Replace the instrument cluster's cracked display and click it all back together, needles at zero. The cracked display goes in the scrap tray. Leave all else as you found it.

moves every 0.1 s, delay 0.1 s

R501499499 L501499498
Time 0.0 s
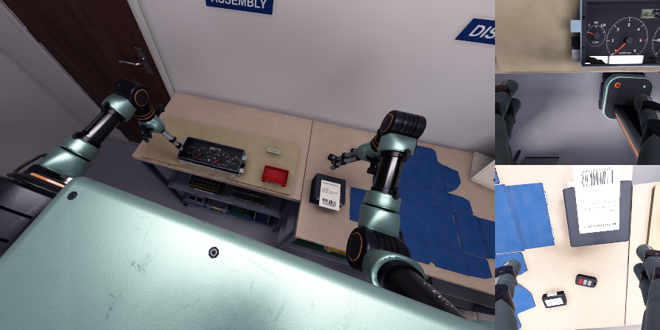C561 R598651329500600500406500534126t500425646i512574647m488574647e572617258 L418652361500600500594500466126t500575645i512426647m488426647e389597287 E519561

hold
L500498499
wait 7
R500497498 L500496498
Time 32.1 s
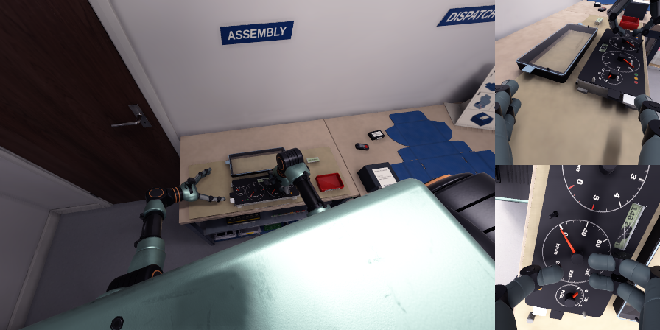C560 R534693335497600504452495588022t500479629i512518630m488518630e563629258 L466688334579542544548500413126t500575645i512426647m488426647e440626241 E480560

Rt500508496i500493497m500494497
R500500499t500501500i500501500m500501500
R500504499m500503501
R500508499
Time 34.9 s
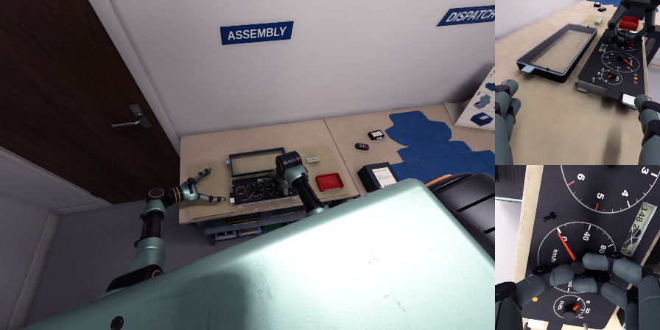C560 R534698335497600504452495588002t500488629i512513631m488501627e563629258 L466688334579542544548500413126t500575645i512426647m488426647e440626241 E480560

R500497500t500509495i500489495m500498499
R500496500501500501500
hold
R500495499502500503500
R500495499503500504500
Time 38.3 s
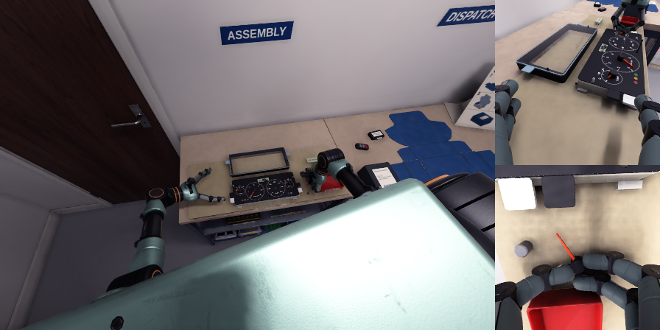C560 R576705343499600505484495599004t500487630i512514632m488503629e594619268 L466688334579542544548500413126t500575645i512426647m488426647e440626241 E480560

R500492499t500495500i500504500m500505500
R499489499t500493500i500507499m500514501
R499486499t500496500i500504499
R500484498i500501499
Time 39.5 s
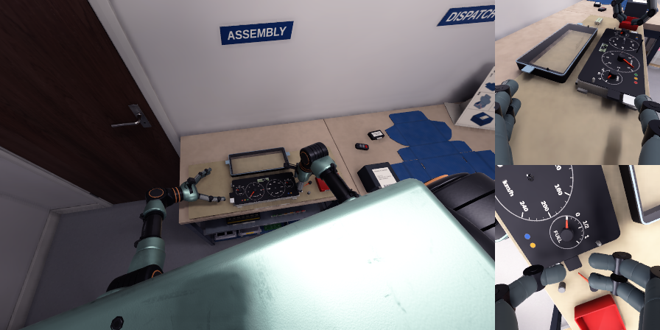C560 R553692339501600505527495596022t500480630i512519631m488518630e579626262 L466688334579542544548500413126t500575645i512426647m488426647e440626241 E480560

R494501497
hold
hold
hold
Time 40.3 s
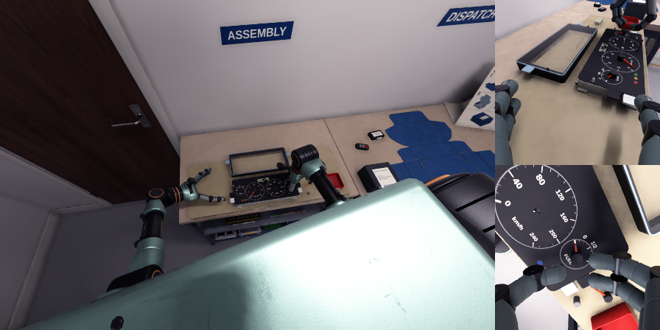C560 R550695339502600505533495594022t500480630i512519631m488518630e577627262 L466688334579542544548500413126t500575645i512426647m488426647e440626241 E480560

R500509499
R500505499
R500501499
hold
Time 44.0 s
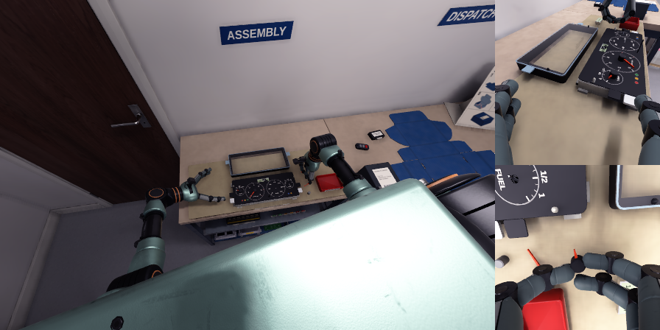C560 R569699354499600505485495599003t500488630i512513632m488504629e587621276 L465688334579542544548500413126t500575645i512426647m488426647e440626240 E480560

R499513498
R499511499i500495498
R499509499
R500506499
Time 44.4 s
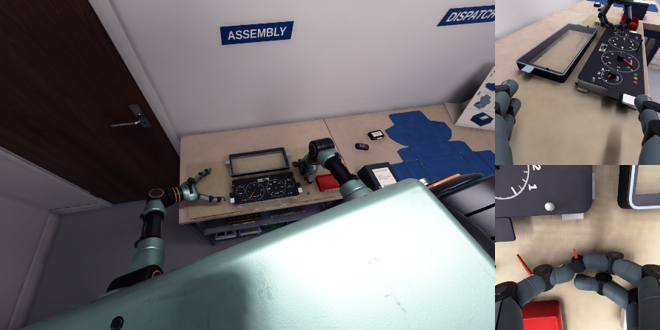C560 R569704354499600505484495599003t500488630i512513632m488504629e584622277 L466688334579542544548500413126t500575645i512426647m488426647e440626241 E480560

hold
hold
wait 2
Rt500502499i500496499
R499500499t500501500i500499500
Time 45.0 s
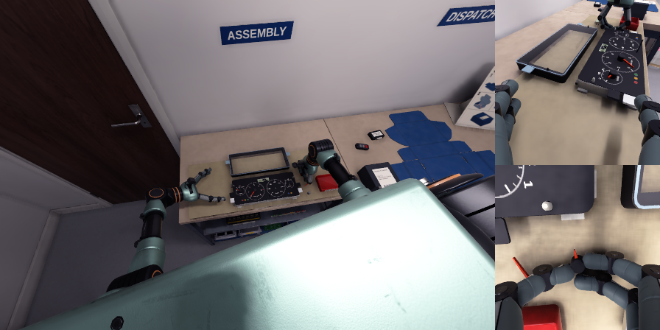C560 R569705354499600505485495599003t500488630i512513632m488504629e584622277 L466688334579542544548500413126t500575645i512426647m488426647e440626241 E480560

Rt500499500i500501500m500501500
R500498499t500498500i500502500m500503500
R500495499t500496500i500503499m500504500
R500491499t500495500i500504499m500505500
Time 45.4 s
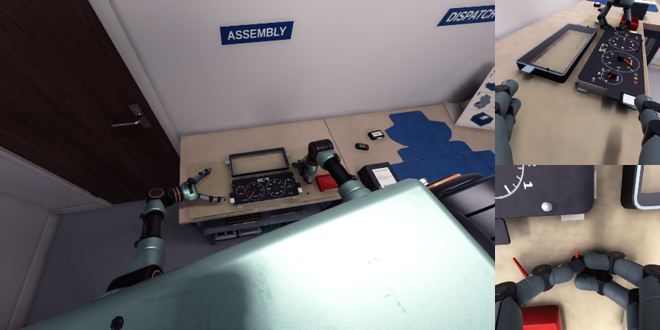C560 R569705354499600505485495599006t500487630i512515632m488505629e584622277 L466688334579542544548500413126t500575645i512426647m488426647e440626241 E480560

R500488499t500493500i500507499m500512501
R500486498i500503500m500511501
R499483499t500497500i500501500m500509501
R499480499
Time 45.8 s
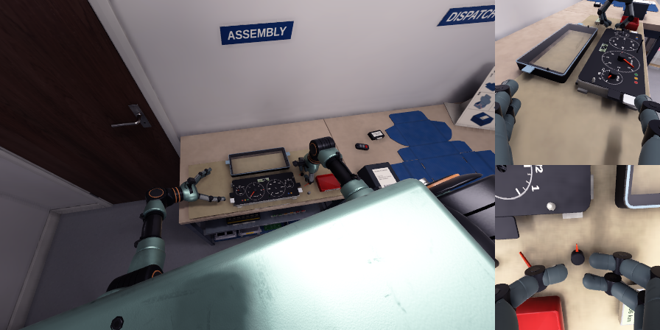C560 R569700354499600505485495599021t500480630i512520631m488516630e587621276 L466688334579542544548500413126t500575645i512426647m488426647e440626241 E480560

R500481499
R500485499
R500489499
R500493499
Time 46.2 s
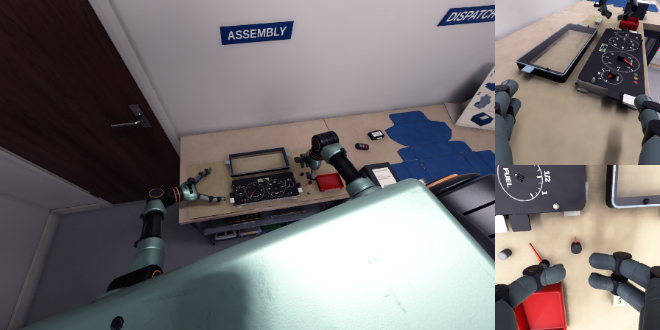C560 R569693354499600505485495599023t500479630i512520631m488519631e590619275 L466688334579542544548500413126t500575645i512426647m488426647e440626241 E480560

R500496499
hold
hold
B500500501
B499501510
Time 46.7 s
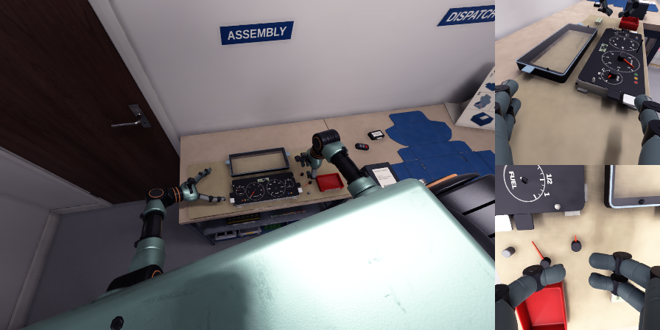C560 R569692354499600505485495599023t500479630i512520631m488519631e590619276 L466688334579542544548500413126t500575645i512426647m488426647e440626241 E480560

B497502526
B495504544
B493504555
B492505561
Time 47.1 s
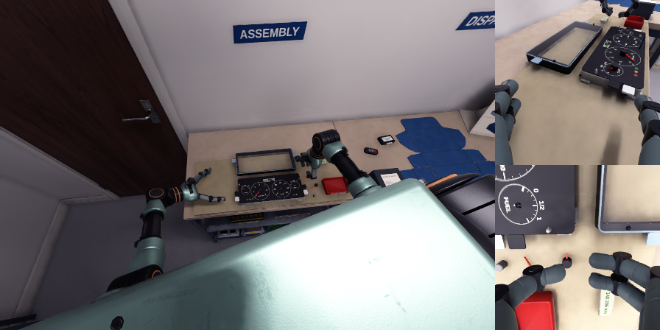C560 R568692354499600505485495599023t500479630i512520631m488519631e588619276 L465688334579543544548500413126t500575645i512426647m488426647e439626238 E480560

B492505560
B494504552
B496503538
B498501520
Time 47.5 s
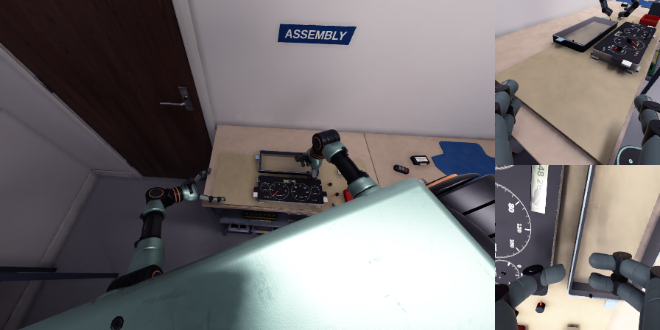C560 R569691355499600505485495599023t500479630i512520631m488519631e590619277 L466688334579542544548500413126t500575645i512426647m488426647e440627240 E480560

hold
hold
hold
hold
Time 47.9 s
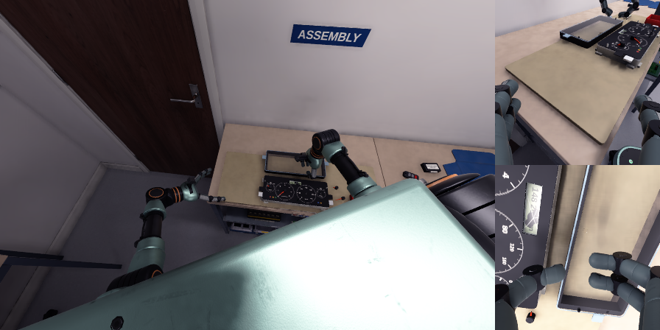C560 R569692354499600505485495599023t500479630i512520631m488519631e590619275 L465688334579542544548500413126t500575645i512426647m488426647e439626240 E480560

hold
hold
hold
hold
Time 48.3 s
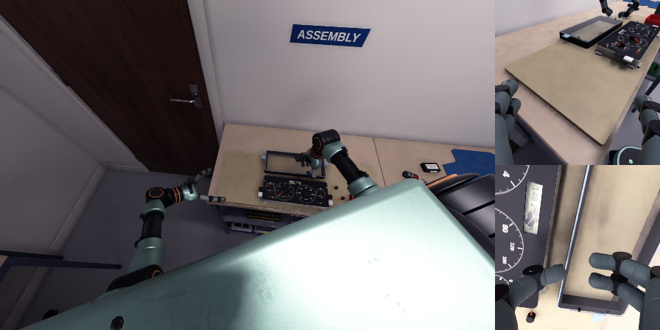C560 R569692354499600505485495599023t500479630i512520631m488519631e591619276 L466688334579542544548500413126t500575645i512426647m488426647e440626241 E480560

R492499492
R483499483500499500500
R473499472500498500500
R465499464500497500500
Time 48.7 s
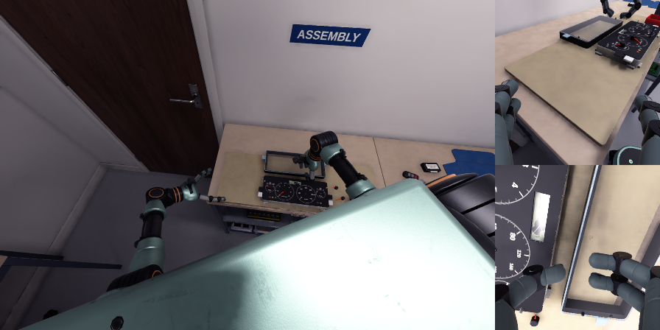C560 R565692351499600505484495599023t500479630i512520631m488519631e589620272 L465688334579542544548500413126t500575645i512426647m488426647e439626240 E480560

R459499460500497500500
R461499463500498500500
R470502470500498500500
R479504479
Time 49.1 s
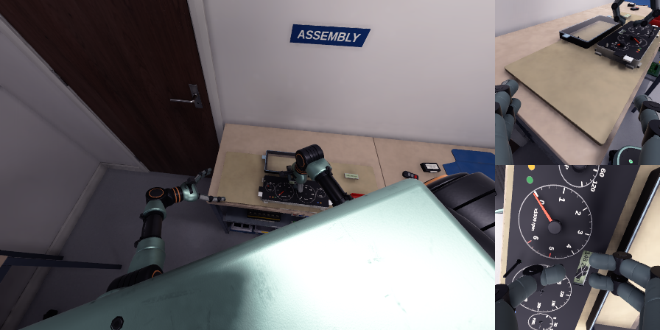C560 R548692334498600505480494598023t500479630i512520631m488519631e577627256 L466688334579542544548500413126t500575645i512426647m488426647e440626241 E480560

R490503490500499500500
R497501496
hold
hold
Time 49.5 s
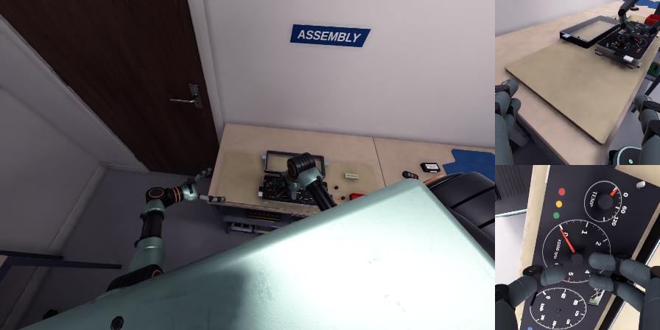C560 R544693330499600505478495597023t500479630i512520631m488519631e574628253 L466688334579542544548500413126t500575645i512426647m488426647e440626241 E480560

R501504500
R500509499
R500510499
R500509499500500499500
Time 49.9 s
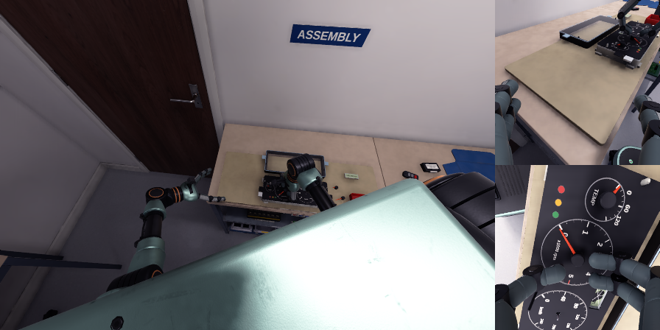C560 R544696330498600505479495598023t500479630i512520631m488519631e573628254 L466688334579542544548500413126t500575645i512426647m488426647e440626241 E480560

R500505500
R500501499500500500500
hold
hold
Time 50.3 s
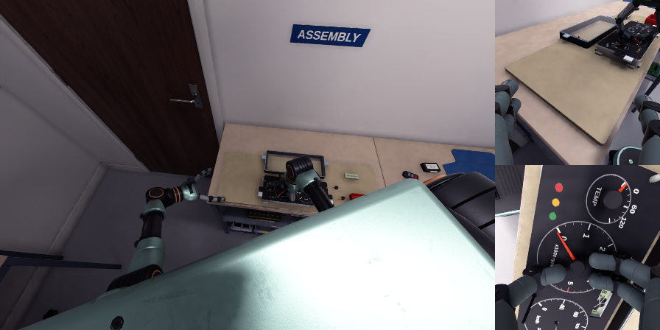C560 R544698331499600505479495598023t500479630i512520631m488519631e572628254 L466688334579542544548500413126t500575645i512426647m488426647e440626241 E480560

Rt500505499i500495499m500496500
Rt500506499i500494499m500495500
Rm500495500
Rt500503500i500495500m500495500
Rt500502500i500500501m500495500
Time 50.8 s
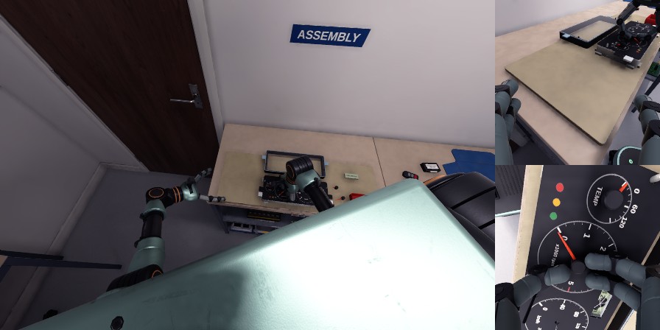C560 R544698331499600505479495598013t500485629i512515631m488514631e572628254 L466688334579542544548500413126t500575645i512426647m488426647e440626241 E480560

Rt500503500i500501500m500495500
Rt500503500m500495500
Rt500504500m500495500
Rt500499500m500495500
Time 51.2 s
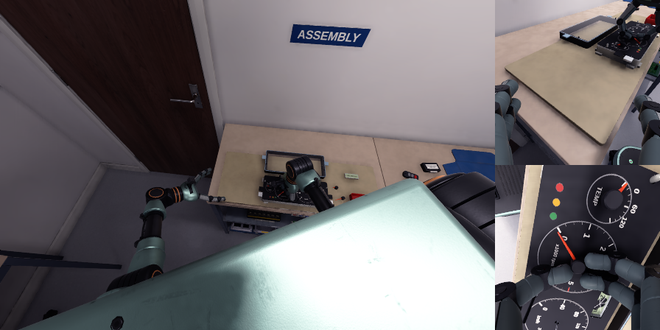C560 R544698331499600505479495598007t500488629i512516631m488508631e572628254 L466688334579542544548500413126t500575645i512426647m488426647e440626241 E480560

Rt500501499i500496499m500499499
Rt500503497i500494497m500499497
Rt500503498i500496498m500500498
Rt500504498i500496498m500499499
Ri500496499
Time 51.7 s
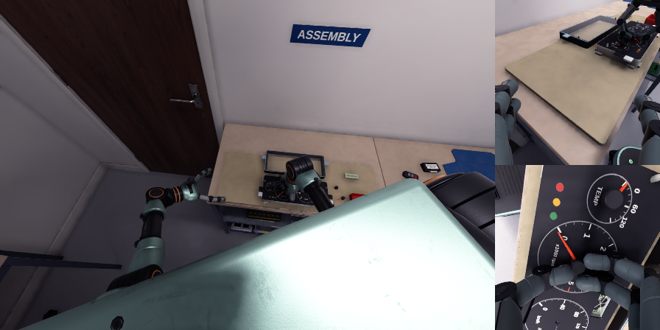C560 R544698331499600505479495598004t500488629i512514631m488505629e572628254 L466688334579542544548500413126t500575645i512426647m488426647e440626241 E480560

hold
R500498500m500499500
R500497500t500504498i500495498
R500496499501500501500m500499500
R500495499t500505497i500494498m500498500
R500495499502500502500t500506496i500493497
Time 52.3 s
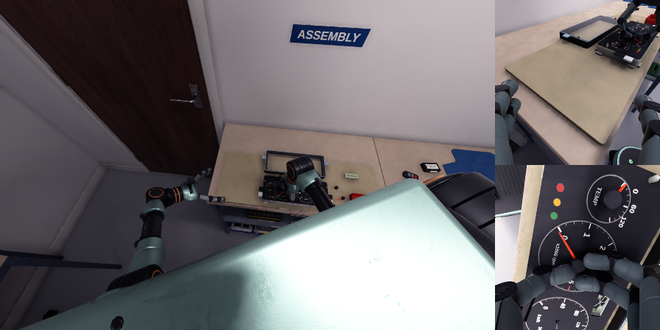C560 R544697330498600506479494598003t500489629i512514631m488504629e573628253 L466688334579542544548500413126t500575645i512426647m488426647e440626241 E480560

R499495499503500503500t500507496m500498499
R500496499503500502500t500508495i500492495m500498498
R500498500m500497498
Ri500492495m500498499
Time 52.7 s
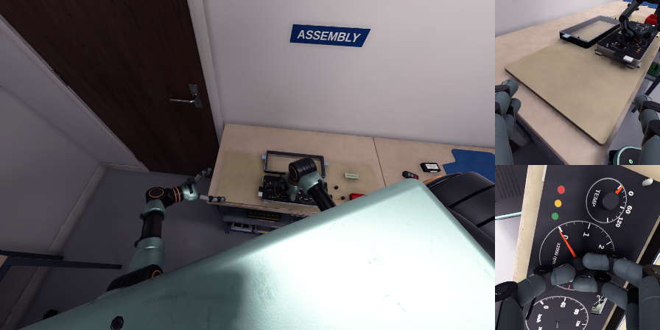C560 R544696331496600509479491597001t500489630i512514631m488501627e575627252 L466688334579542544548500413126t500575645i512426647m488426647e440626241 E480560

Rt500509494i500490495m500498500
hold
R500499500502500502500
R500499500504500504500
Rm500498500
